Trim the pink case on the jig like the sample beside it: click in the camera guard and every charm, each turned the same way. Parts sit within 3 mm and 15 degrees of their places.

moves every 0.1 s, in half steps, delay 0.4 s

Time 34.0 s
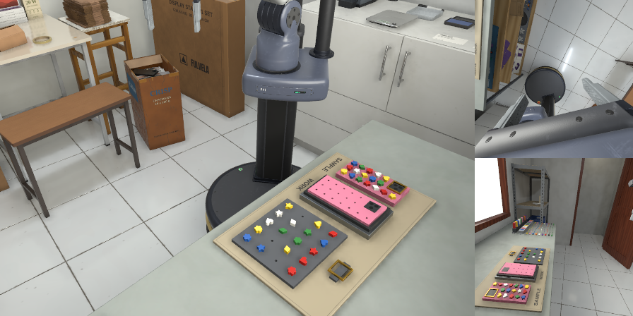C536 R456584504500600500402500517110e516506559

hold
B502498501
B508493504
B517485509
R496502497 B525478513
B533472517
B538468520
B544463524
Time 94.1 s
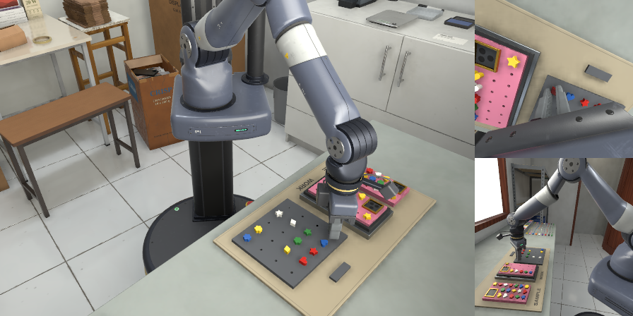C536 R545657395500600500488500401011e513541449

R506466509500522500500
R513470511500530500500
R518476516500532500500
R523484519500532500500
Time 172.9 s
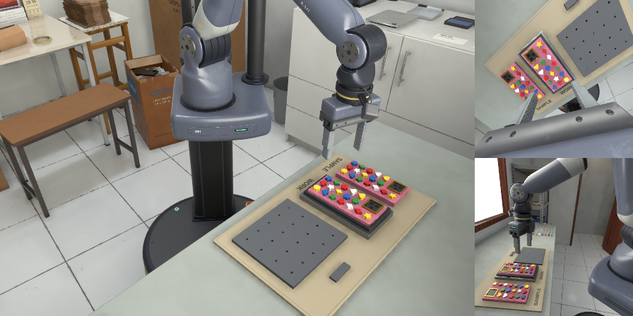C536 R551625424500600500408500462070e507517476

hold
hold
hold
hold
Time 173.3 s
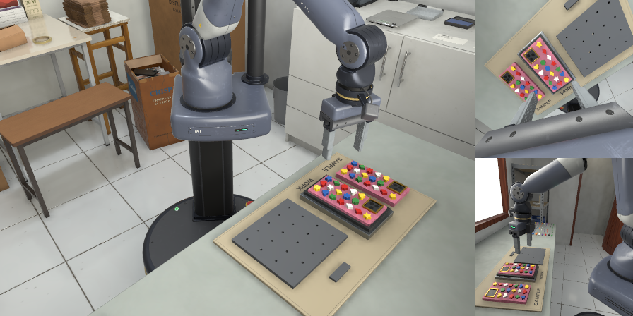C536 R551625424500600500408500462070e507517476

hold
hold
hold
hold
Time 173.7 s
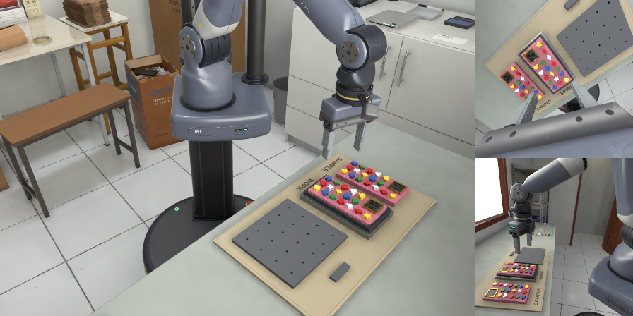C536 R551625424500600500408500462070e507517476

done
